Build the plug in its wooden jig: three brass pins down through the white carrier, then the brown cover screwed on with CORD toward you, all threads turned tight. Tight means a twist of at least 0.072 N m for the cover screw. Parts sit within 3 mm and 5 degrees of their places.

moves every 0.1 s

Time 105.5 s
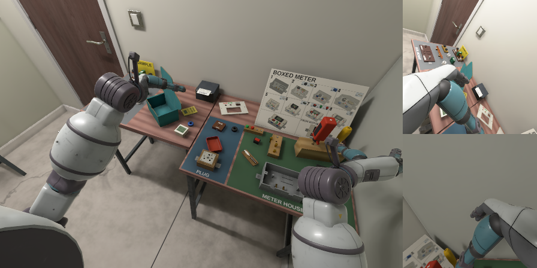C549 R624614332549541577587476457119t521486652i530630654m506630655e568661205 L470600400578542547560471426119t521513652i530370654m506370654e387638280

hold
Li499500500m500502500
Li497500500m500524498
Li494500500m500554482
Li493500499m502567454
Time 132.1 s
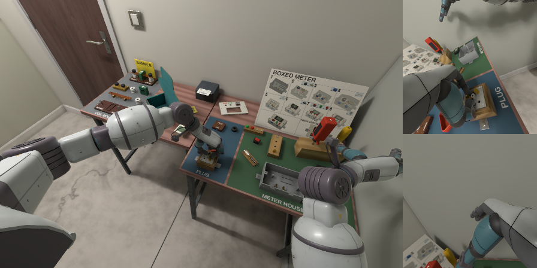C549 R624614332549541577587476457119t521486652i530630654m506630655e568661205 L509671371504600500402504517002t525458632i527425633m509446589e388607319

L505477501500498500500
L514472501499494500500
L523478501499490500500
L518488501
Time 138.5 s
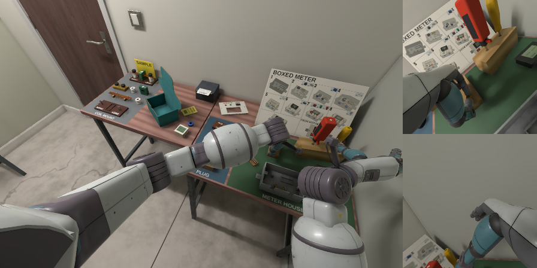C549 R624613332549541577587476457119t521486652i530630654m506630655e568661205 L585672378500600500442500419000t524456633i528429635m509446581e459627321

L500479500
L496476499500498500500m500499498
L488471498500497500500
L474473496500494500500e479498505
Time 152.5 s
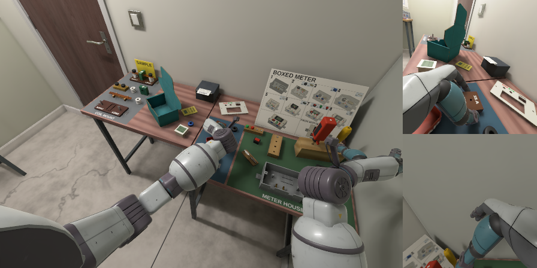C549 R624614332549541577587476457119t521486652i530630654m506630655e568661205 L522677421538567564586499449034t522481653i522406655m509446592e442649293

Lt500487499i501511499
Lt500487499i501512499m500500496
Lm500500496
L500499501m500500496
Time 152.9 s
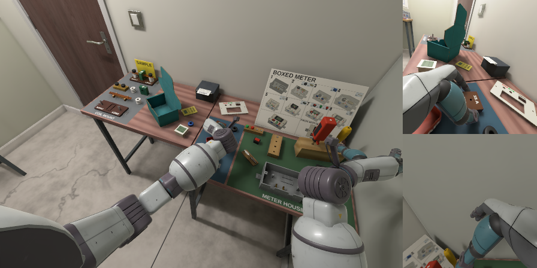C549 R624614332549541577587476457119t521486652i530630654m506630655e568661205 L522677421538567564586499449033t522480653i521406655m509446586e442649293

L500495501m500500496
L500489501
L500481500i502512498m500500496
L500475498e498498505
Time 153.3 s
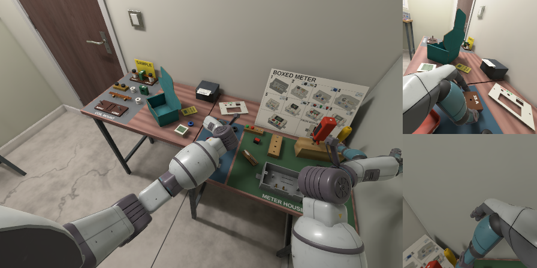C549 R624613332549541577587476457119t521486652i530630654m506630655e568661205 L522672421538567564586499449033t521480653i522407655m509446582e442649293

L498467492500499500500e490495508
L495464483500498500500t501488498i501512498m500499498e486497505
L491472469500498500500e484504491
L487488456499497500500e484511477
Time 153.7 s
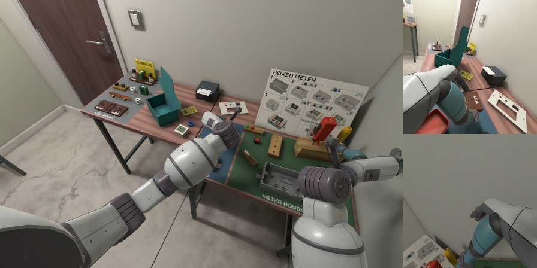C549 R624614332549541577587476457119t521486652i530630654m506630655e568661205 L519660412537567564587499451033t521480653i521407655m509445579e437648293

L486496449500496500500e483514469
L486497448501496500500e484512468
L486500448500496501500e484512467
L486500449500496500500e485511468
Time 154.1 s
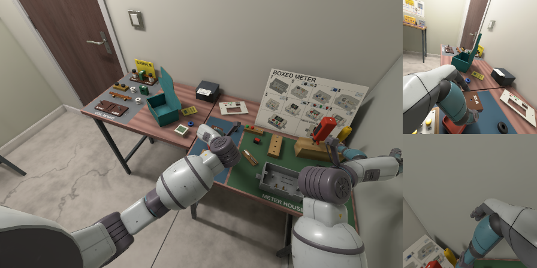C549 R624613332549541577587476457119t521486652i530630654m506630655e568661205 L513658391533567567590500456033t521480653i522407655m509445579e430653281

L485500449500496500500e485510467
L485500449500496500500e486508467
L486499451500496501500e487506468
L488502455500496501500e489505470
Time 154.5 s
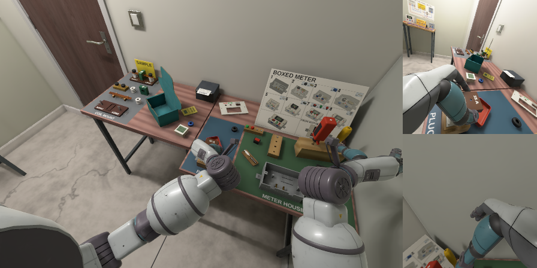C549 R624613332549541577587476457119t521486652i530630654m506630655e568661205 L508658373530567568592500460033t521480653i522407655m509445579e424657268

L492508469e492504478
L496513483499498500500e494503486
L498511494e498501493
hold
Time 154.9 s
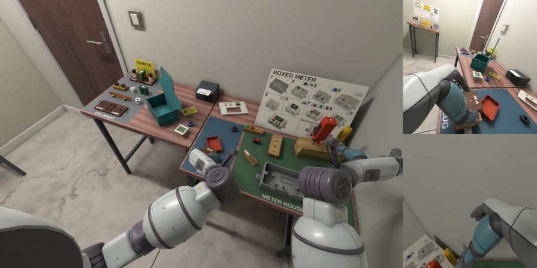C549 R624613332549541577587476457119t521486652i530630654m506630655e568661205 L505661364528567569593500463033t521480653i522407655m509445579e421658261

hold
hold
hold
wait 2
L499504501500500499500
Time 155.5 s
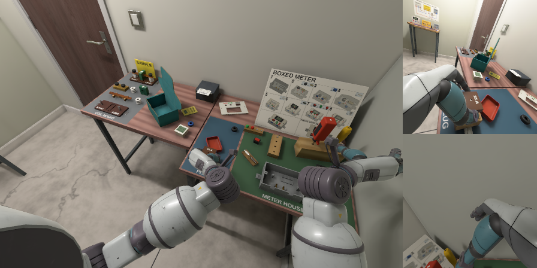C549 R624614332549541577587476457119t521486652i530630654m506630655e568661205 L505662364528567569593500463033t521480653i522407655m509445579e421658261

L499508501501500498500
L499510500
L499510499
hold
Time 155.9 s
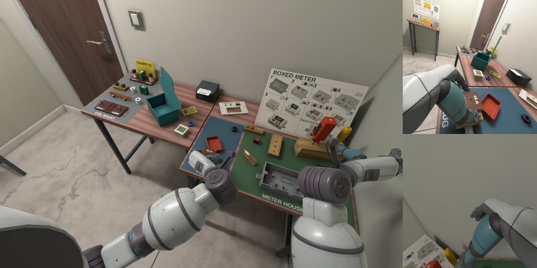C549 R624614332549541577587476457119t521486652i530630654m506630655e568661205 L505665365529566569593499463033t521480653i522407655m509445579e421658259

L500503500
hold
L500501500t502487499m500499499
hold
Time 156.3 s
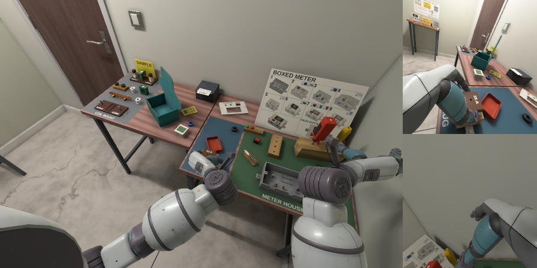C549 R624614332549541577587476457119t521486652i530630654m506630655e568661205 L505666365529566569593498463034t522480653i522407655m509445579e420658259

hold
hold
L500502500
L500503499499500500500
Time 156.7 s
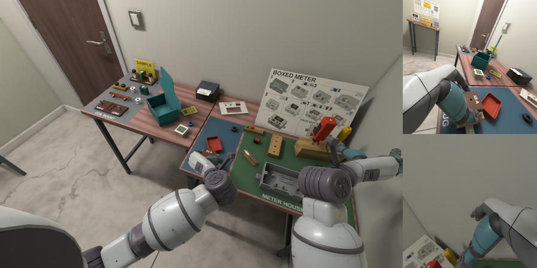C549 R624614332549541577587476457119t521486652i530630654m506630655e568661205 L505666365529566569593498463034t522480653i521407655m509444578e420658259

L500504499
L500503499
L500503500
hold
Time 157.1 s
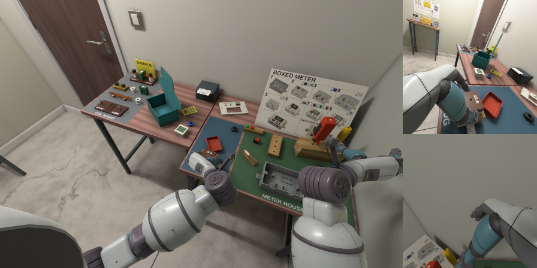C549 R624614332549541577587476457119t521486652i530630654m506630655e568661205 L505667365529566569593498463034t523480653i522407655m509444578e420658258

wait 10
Lt500488498
hold
hold
L500501500
Lt500492499i501507499
Lt500498500i500502500
Lt500501500i500499500
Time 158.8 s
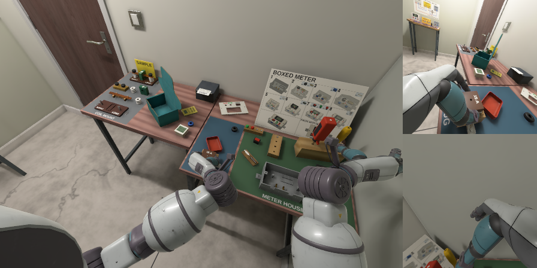C549 R624614332549541577587476457119t521486652i530630654m506630655e568661205 L505668364529566569593498463035t522481653i522406655m509444578e420658258

hold
Lt500501500i500499500
Li500499500
Lt500504500i500496500
Lt500507500i500492500m500501505
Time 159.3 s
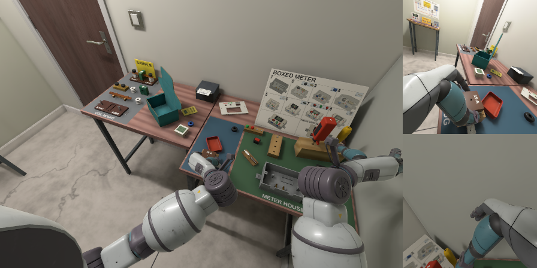C549 R624614332549541577587476457119t521486652i530630654m506630655e568661205 L505668364529567569593498463038t523483653i522404655m509444578e420658258

Lt499505500i500493500m500501507
Lt499501500i500496500m500500507
Lm500500508
Lm500500507
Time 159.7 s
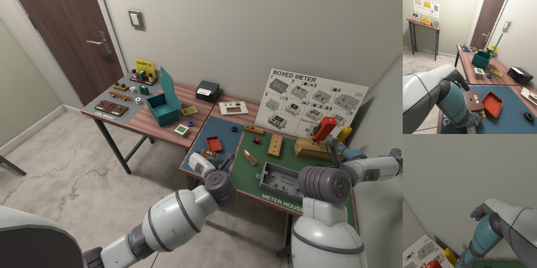C549 R624614332549541577587476457119t521486652i530630654m506630655e568661205 L505668364529567569593498463045t522487653i522398655m509445587e420658258

Lm500501506
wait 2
Lt500497500i500502500
Lt500495500i500505500
Lt500495500
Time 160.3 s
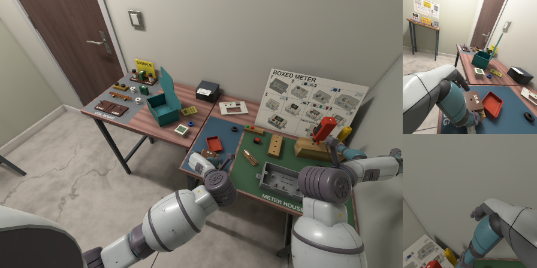C549 R624614332549541577587476457119t521486652i530630654m506630655e568661205 L505668364529567569593498463041t522484653i522400655m509446593e420658258

Lt500496500i500505500
Lt500496500i500505500
Lt500496500i500505500
Lt500501500i500501500
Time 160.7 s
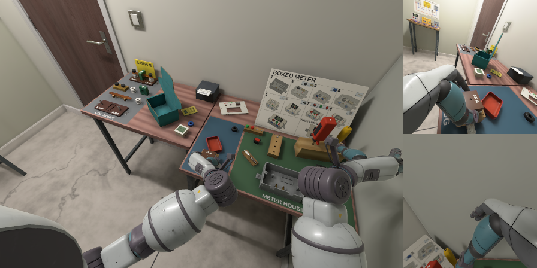C549 R624614332549541577587476457119t521486652i530630654m506630655e568661205 L505668364529567569593498463035t521481653i521405655m509446593e420658258

Lt500496500i500504500m500500499
Lt500492499i501508499m500500496
Lt501488498i502511498
Lm500500496
Lt501487498i502512498m500500496
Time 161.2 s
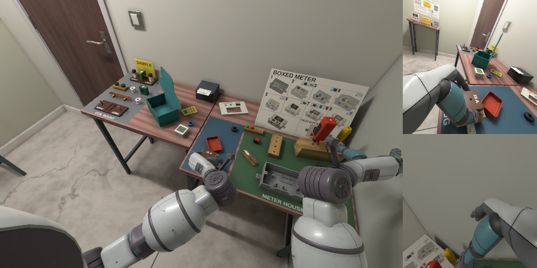C549 R624614332549541577587476457119t521486652i530630654m506630655e568661205 L505668364529567569593498463033t522479653i522406654m509446588e420658258

Li501512499m500500496
Lm500500496
Lt501488499m500500496
hold
